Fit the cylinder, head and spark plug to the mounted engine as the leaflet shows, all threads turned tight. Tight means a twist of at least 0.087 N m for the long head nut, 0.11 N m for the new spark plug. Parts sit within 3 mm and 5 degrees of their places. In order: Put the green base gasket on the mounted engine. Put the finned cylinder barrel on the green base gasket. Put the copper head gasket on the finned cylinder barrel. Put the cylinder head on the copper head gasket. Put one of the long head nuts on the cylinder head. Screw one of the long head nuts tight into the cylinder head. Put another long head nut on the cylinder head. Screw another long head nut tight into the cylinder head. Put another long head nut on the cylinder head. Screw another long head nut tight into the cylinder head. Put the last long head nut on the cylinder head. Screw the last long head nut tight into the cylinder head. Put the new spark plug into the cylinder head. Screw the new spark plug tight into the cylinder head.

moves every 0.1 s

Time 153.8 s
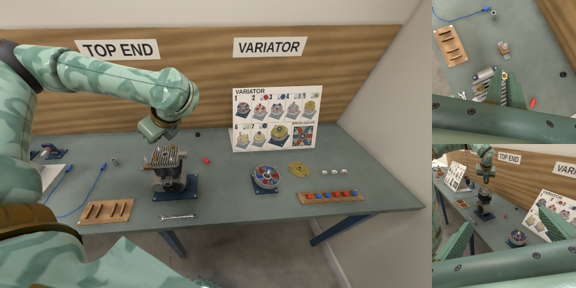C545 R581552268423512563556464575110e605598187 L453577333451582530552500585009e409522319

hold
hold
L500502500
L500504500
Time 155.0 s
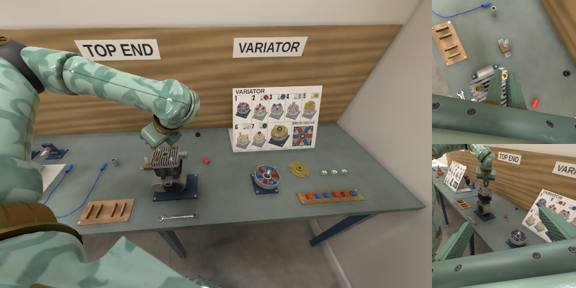C545 R581552268423511563556464575110e605598187 L453583333451582530552500585009e410522319

L500505500
L500505499
L500506499
L500505500
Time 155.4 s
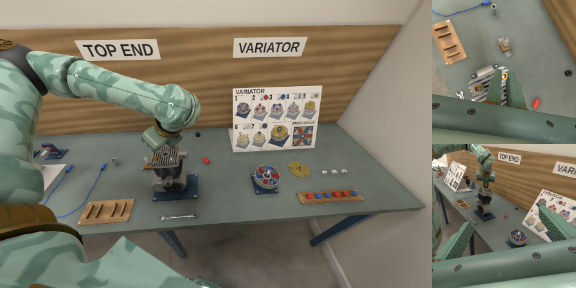C545 R581552268423512563556464575110e605598188 L453585333451582530552500585009e410523320

L500503500
hold
hold
L500500500
hold
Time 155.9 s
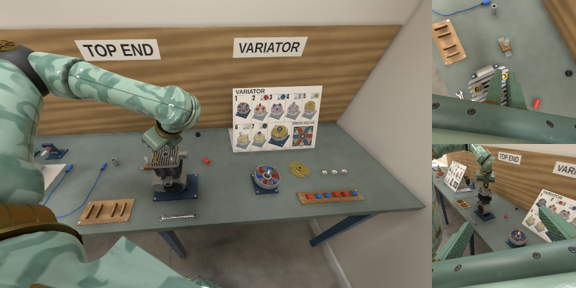C545 R581552268423512563556464575110e605598188 L453585333451582530552500585009e411524320

hold
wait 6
L500500500500500500510
L500500500500500500508
hold
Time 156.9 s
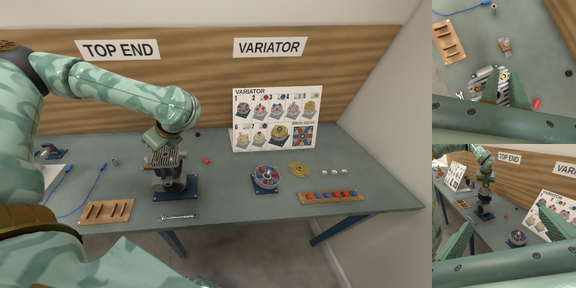C545 R581552268423512563556464575110e605598187 L453585333451582530552500585017e411524320

hold
L500501499496500493500
L500503499487500480500
L499503499480500470500
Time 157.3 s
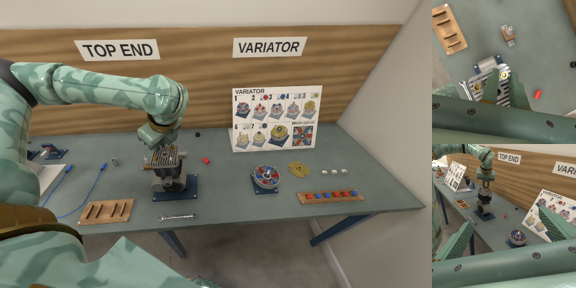C545 R581552268423511563556464575110e604598187 L454586332463590522552500585017e402528316

L499501499479500466500
L500499500484500472500
L501498500492500486500
hold
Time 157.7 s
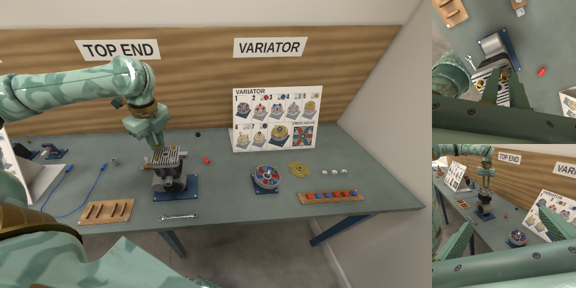C545 R581552268423512563556464575110e605598187 L454586332500600500552500585017e388535304

hold
L500500500500500500500
hold
hold
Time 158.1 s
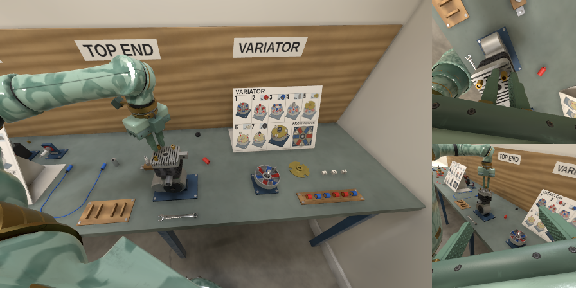C545 R581552268423512563556464575110e605598187 L454586332500600500552500585017e388535304

L500499500500500500483
L500499500500505500500
L500500500500524500500
L500500500500543500500
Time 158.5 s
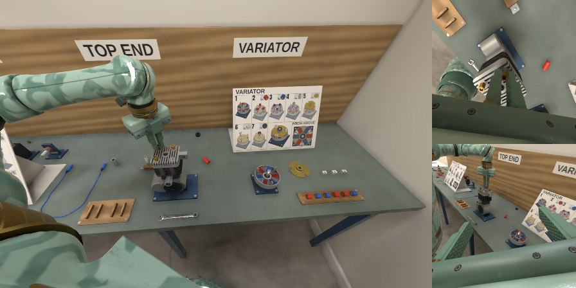C545 R581552268423512563556464575110e605598188 L454586332500600500572500570009e388536304

L500500500500552500500
L500500500500554500500
L500500500500554500500
L500500500500553500500e500499500
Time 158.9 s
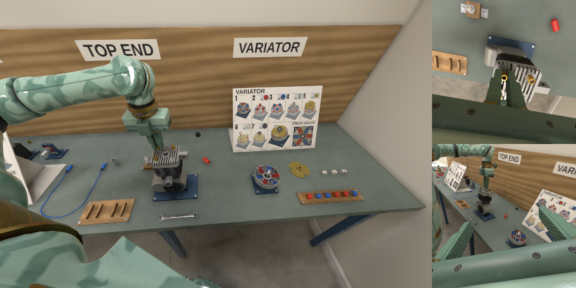C545 R581552268423512563556464575110e605598188 L454586332500600500600500496009e388537304

L500500500500553500500
L500500500500554500500
L500500500500554500500
L500500500500554500500
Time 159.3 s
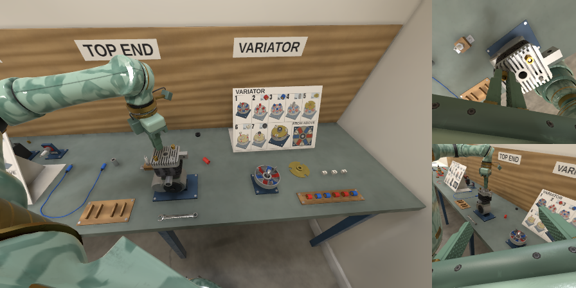C545 R581552268423512563556464575110e605598187 L454586332500600500565500424009e388538304

L500500500500554501500
L501500500500550501500
L501500500500531500500
L501500500500511500500
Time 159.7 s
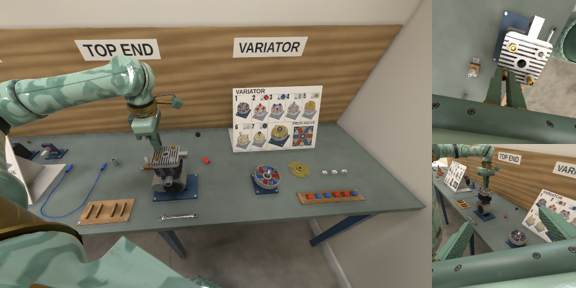C545 R581552268423512563556464575110e605598188 L454586332500600500513500401009e388539304

hold
hold
L501500500500498500510
L501500500500494500508
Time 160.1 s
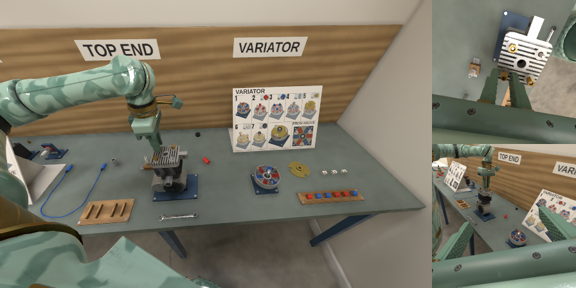C545 R581552268423512563556464575110e605598187 L454586332500600500514500401019e388539304

L500500500500474499500
L500499499500453499500
L499499499500444500500
L500500500500443500500e500494500
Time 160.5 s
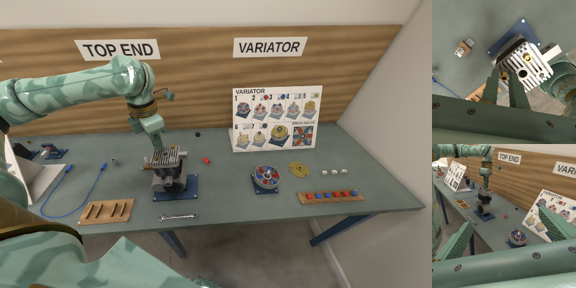C545 R581552268423512563556464575110e605598187 L454586332500600500574500433017e388538304

L500500500500443500500
L500499499501443500500
L500500499501443500500
L500499500500443500500
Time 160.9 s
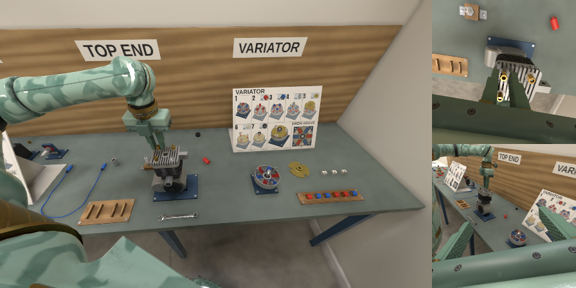C545 R581552268423512563556464575110e605598187 L454586332500600500599500513017e388537304

L500499500500443500500
L500500500500443500500
L500500500501443499500
L500500500501443500500
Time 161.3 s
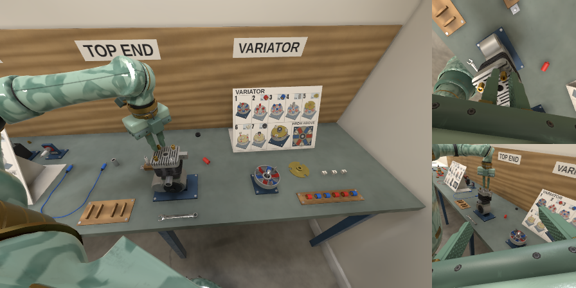C545 R581552268423512563556464575110e605598187 L454586333500600500563500578017e388536304

L500499499500443500500
L500499500500443499500
L499500500500443499500e500494500
L499500500500443500500
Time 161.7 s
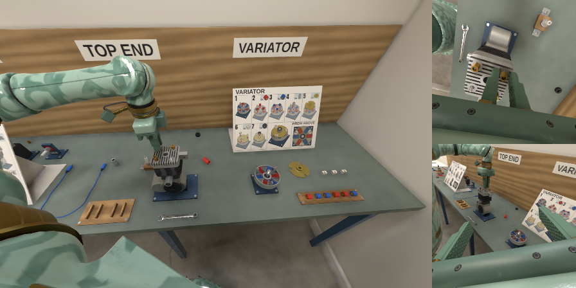C545 R581552268423512563556464575110e605598187 L454586333500600500482500598017e388535304

L500499500500443500500
L500499499500443500500
L500499499500443500500
L500500500500443500500
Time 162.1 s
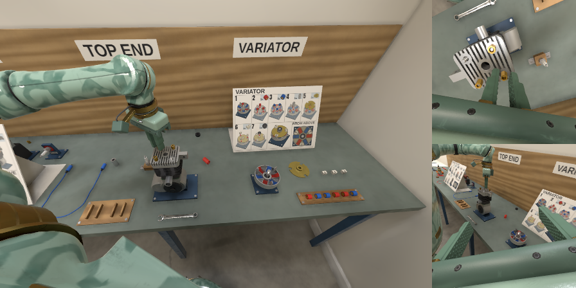C545 R581552268423512563556464575110e605598187 L454586332500600500408500540017e388533304

L500500500501443500500
L500500499501443499500
L499499499501443499500
L499499500500446500500
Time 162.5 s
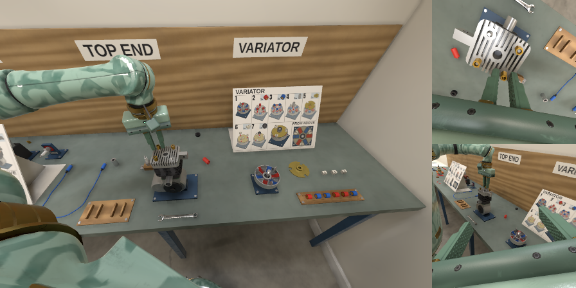C545 R581552268423512563556464575110e605598187 L454586332500600500406500466017e388533304

L500500500500467500500
L500500500500489500500
hold
hold
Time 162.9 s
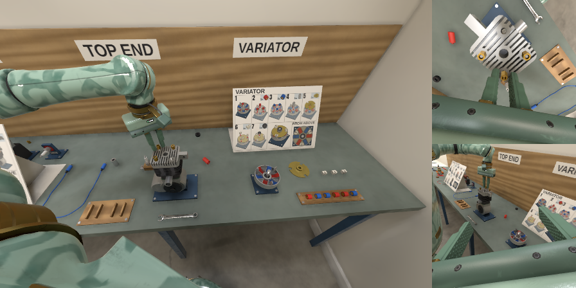C545 R581552268423512563556464575110e605598187 L454586333500600500420500440017e388532304

L500499500500501500483
L501499500500505500500
L501500500500525500500
L501500500500546500500e499499501
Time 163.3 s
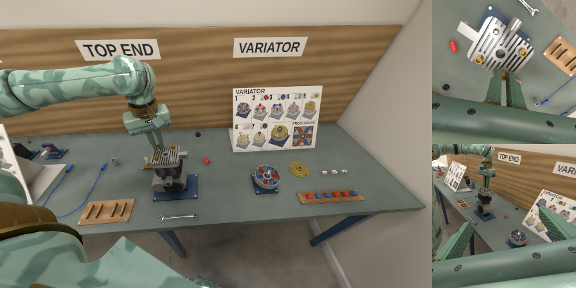C545 R581552268423512563556464575110e605598188 L454586333500600500407500462009e388533304

L501500500500556500500
L500500500500557500500
L500500499499557500500
L500500499499558501500
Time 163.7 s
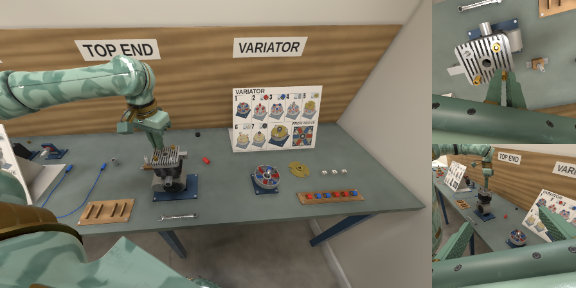C545 R581552268423512563556464575110e605598187 L454586333500600500411500546009e388533304

L500500500500558501500
L500500500500557500500
L500500500500557500500
L500500500500558501500e500498501
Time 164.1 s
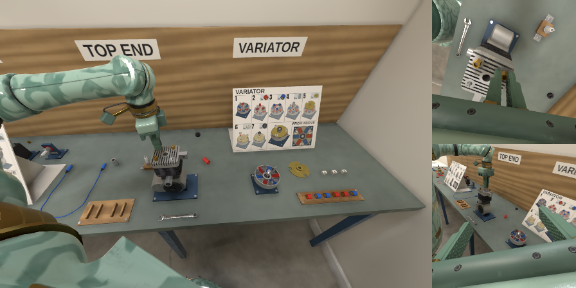C545 R581552268423512563556464575110e605598188 L454586333500600500479500598009e388535304

L500500500500558501500
L500500500500557501500
L500500500500557500500
L500500500500557500500
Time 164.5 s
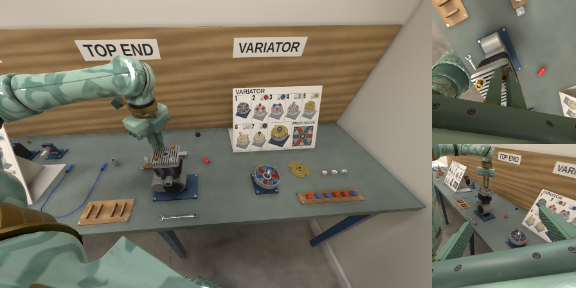C545 R581552268423512563556464575110e605598188 L454586332500600500561500579009e388535304

L500500500500557500500
L500500501500558500500
L500500501500558500500
L501500501500557500500
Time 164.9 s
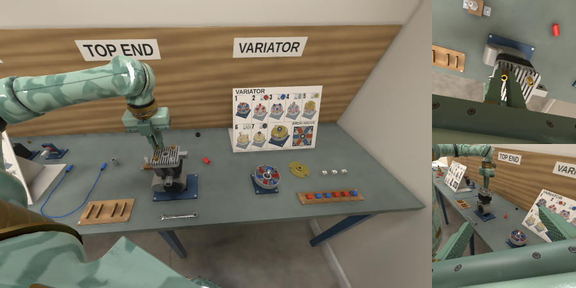C545 R581552268423512563556464575110e605598188 L454586332500600500599500514009e388537304

L501500501500557500500
L501500501500557500500e501500501
L501500501500557500500
L501500501500558500500
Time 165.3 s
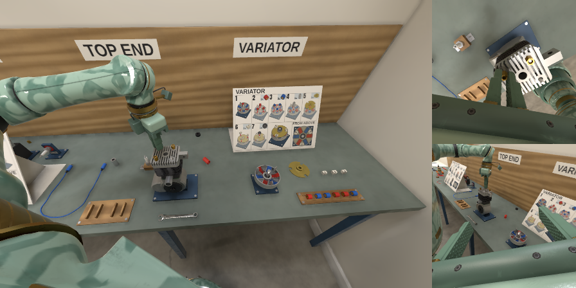C545 R581552268423512563556464575110e605598188 L454586332500600500567500426009e388537304

L501500501500558500500
L501500500500553500500
L502500500500533500500
L502500500500512500500
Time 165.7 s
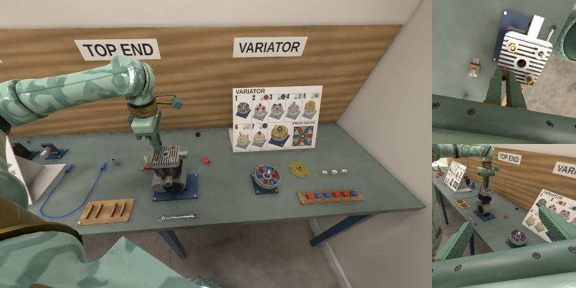C545 R581552268423512563556464575110e605598188 L454586332499600500511500401009e388539304

hold
hold
L501500500500500500500
hold
hold
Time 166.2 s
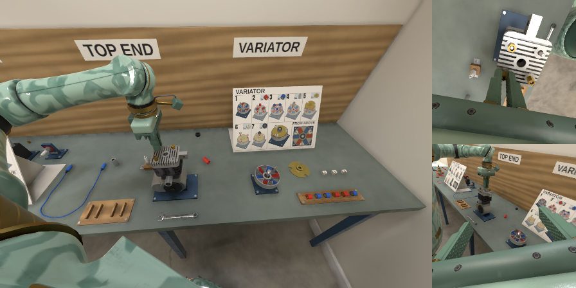C545 R581552268423512563556464575110e605598188 L453586332499600500509500400009e388539305

hold
L500500500500500500500
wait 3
L500500500500499500510
L501500500500498500508
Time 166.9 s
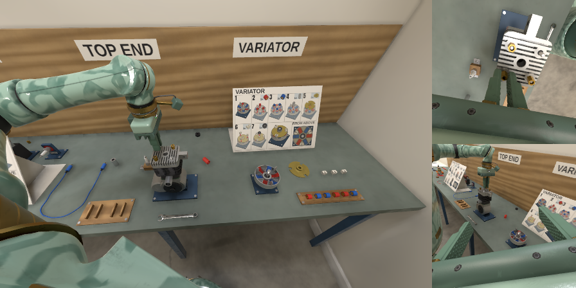C545 R581552268423512563556464575110e605598188 L453586332499600500510500400020e388539304

L502500500500493499500
L501499500500473499500
L500499500500453500500
L500500499501445500500
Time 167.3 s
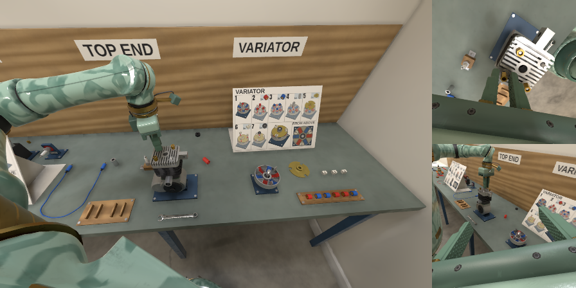C545 R581552268423512563556464575110e605598188 L454586333500600500547500412017e388539305

L500500499501443500500
L499499500500443500500
L500499500500443500500
L500500500500443500500
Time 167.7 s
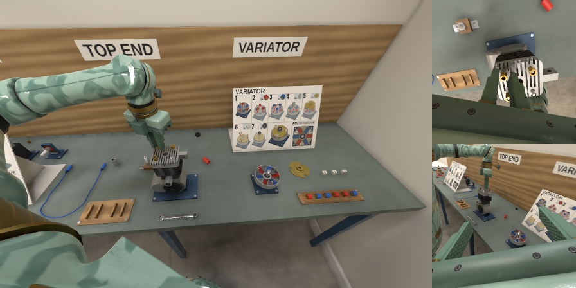C545 R581552268423512563556464575110e605598187 L454586332500600500598500479017e388538305

L500500500501443500500
L500500500501443500500
L500499499500443500500
L499499499500443500500
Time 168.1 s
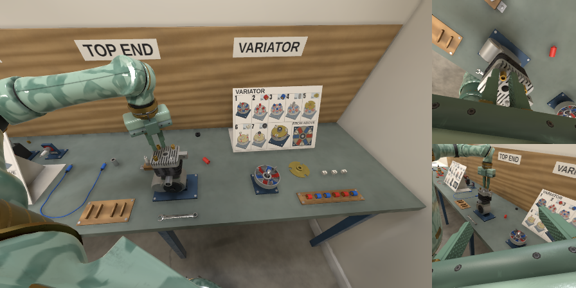C545 R581552268423512563556464575110e605598188 L454586332500600500579500561017e388537304

L500500500501443500500e498495499
L500500500501443500500
L500499500500443499500
L500500499500443499500
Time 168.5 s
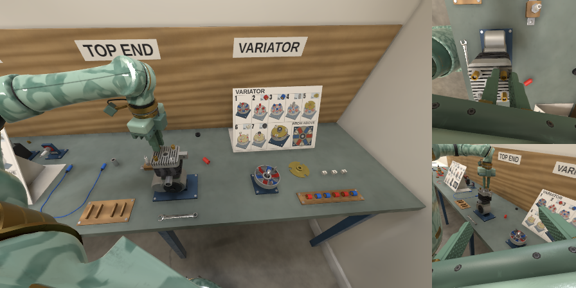C545 R581552268423512563556464575110e605598187 L454586333500600500505500600017e388536304

L500500500500442500500
L500499500500442500500
L500499499500443500500
L499499499500443499500
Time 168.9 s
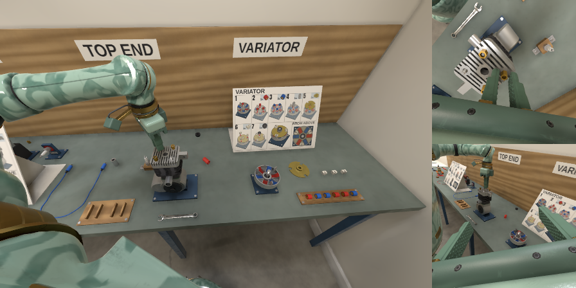C545 R581552268423512563556464575110e605598187 L454586333500600500427500568017e388535304

L499500500501443499500e499495499
L500500500501443500500
L500499499500443500500
L500500500500443500500
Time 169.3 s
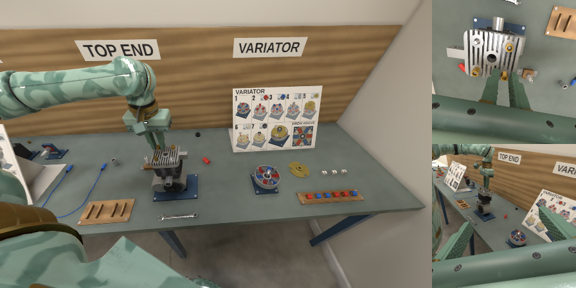C545 R581552268423512563556464575110e605598187 L454586332500600500401500488017e388533304

L500500500500447500500
L500500500500467499500
hold
L499499499501498500500
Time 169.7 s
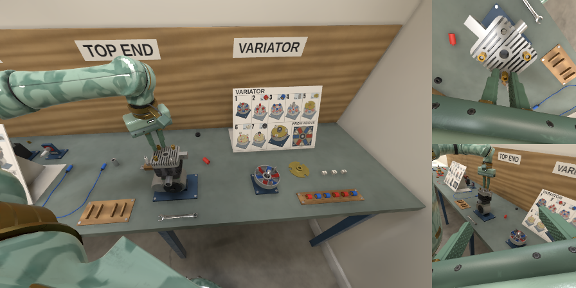C545 R581552268423512563556464575110e605598187 L454587333500600500419500441017e388533304

hold
hold
L500500500500501500483
L500500500500506500500
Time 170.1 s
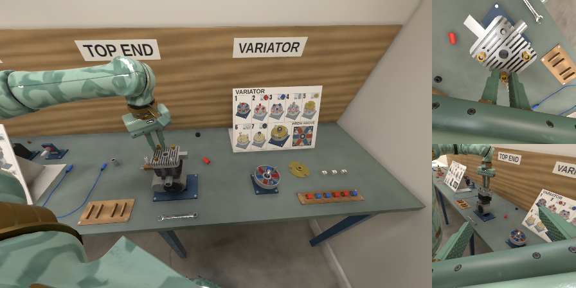C545 R581552268423512563556464575110e605598187 L454587332500600500420500441013e388533304

L500499500499525500500
L500499500499546500500
L500499500500556500500
L500499500500557500500
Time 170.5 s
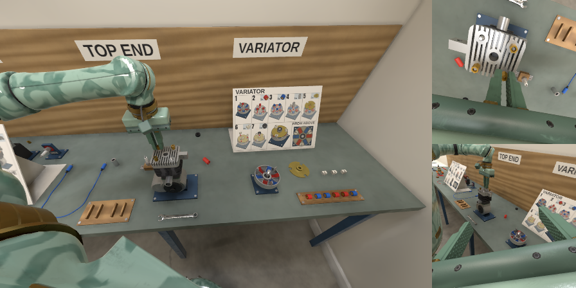C545 R581552268423512563556464575110e605598187 L454587332500600500400500495009e388534304

L501499500500557501500
L501499500500557501500e501500502
L501499500500557500500
L501500500500558500500
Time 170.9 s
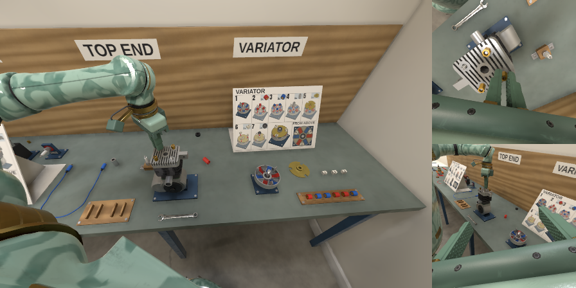C545 R581552268423512563556464575110e605598188 L454586332500600500432500573009e388535304

L500500500500558500500
L500499500500557501500
L501500500500557501500
L501500500500557500500e501499501
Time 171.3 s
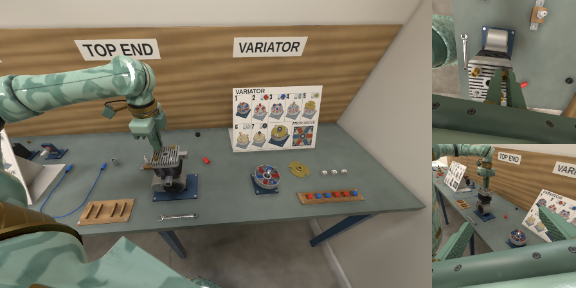C545 R581552268423512563556464575110e605598188 L454586332500600500512500599009e388536304

L501500500500557500500
L501500500500557500500
L501500500500558500500
L501500500500558500500
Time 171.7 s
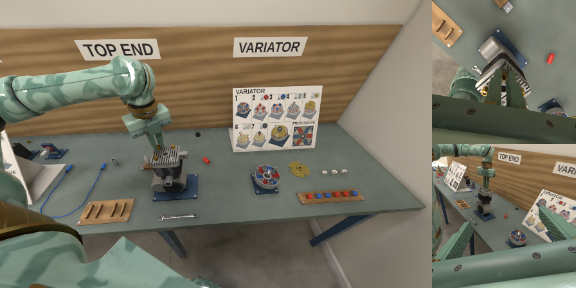C545 R581552268423512563556464575110e605598188 L454586332500600500584500554009e388537304

L501500500500557500500
L501500500500557500500
L501500500500557500500
L501500500500557500500
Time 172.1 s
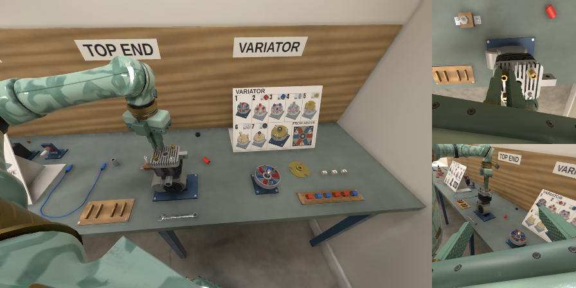C545 R581552268423512563556464575110e605598188 L454586332500600500596500471009e388538304

L501500500500558501500e501499501
L501500500500558501500
L501500500499557500500
L501500500499553500500
